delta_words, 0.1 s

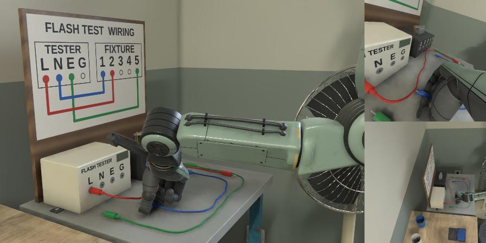R -71 357 767, -28 95 11, 36 0 93, 8, tips 23 37 129, 24 76 131, 8 53 89, -13 48 79. Base. Camera 1234, 0 20 98, 100 0 0

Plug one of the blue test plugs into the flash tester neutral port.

R right 0 tipaway 0 close 6t500504500i501496500m500500500r500501500 B500500500
